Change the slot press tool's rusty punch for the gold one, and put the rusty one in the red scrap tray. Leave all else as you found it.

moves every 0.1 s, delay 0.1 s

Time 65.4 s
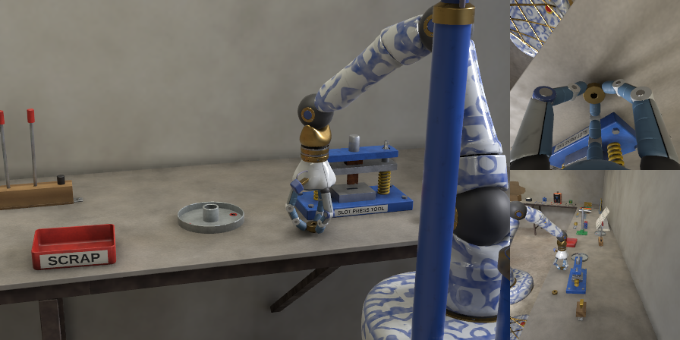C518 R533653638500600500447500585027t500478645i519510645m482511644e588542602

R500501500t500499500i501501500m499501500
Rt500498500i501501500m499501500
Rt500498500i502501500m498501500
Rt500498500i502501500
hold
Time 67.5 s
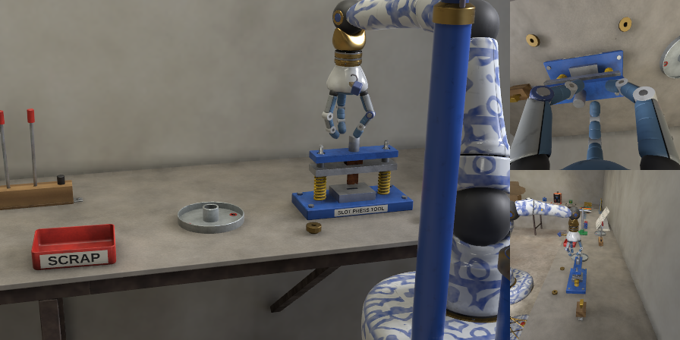C518 R553606669499600499407500537037t500473646i523514646m477513646e599540600

R515502522501492499500
R508508511500495500500
R502506504
hold
R500500500
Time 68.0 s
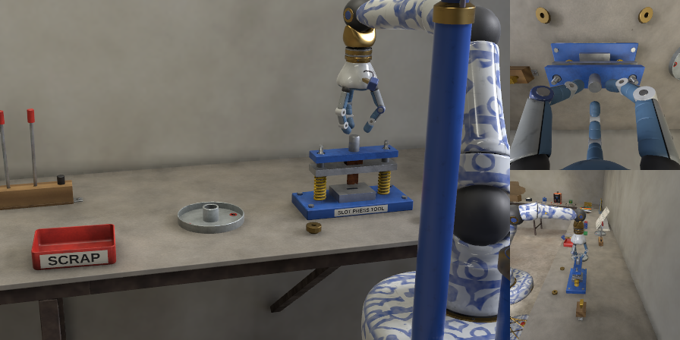C518 R558607677500600499404500527037t500473646i523513646m477513647e602544608

hold
hold
hold
R500504501
R499508501
R499515501
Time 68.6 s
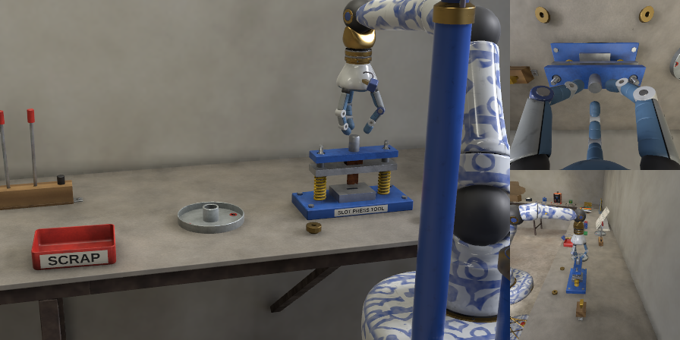C518 R558608677500600500404500527037t500473646i523513646m477513647e602544608

R500519500
R501517500
R500511500t500502500i498499500m502499500
R500505500t500504500i496498500m504498500
hold
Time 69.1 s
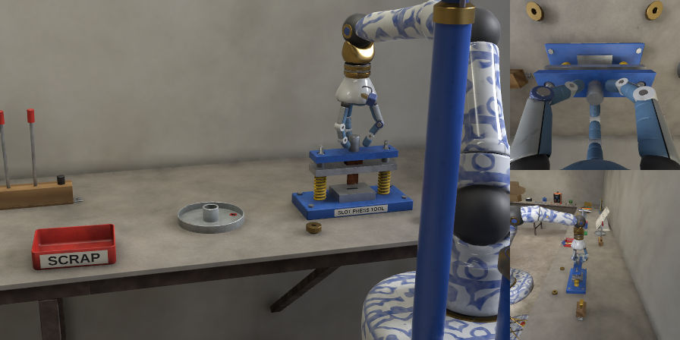C518 R558616677500600500404500527035t500474646i522513646m478513647e602545609

Rt500504500i496498500m504498500
Rt500504500i496498500m504498500
Rt500504500i496498500m504498500
Rt500504500i496497500m504497500
Rt500504500i496497500m504497500
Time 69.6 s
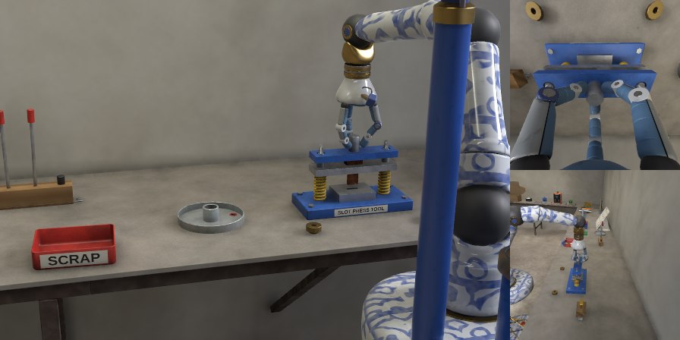C518 R558616677500600500404500527023t500480646i517510647m483510647e602545609

Rt500505498i493495496m508495496
Rt500518490i477486484m524487484
Rt500529481i464480469m536480469
Rt500532478i462478465m538478464
Rt500531479m537478465
hold
Rt500530480
R500498500i463479466
R500497500
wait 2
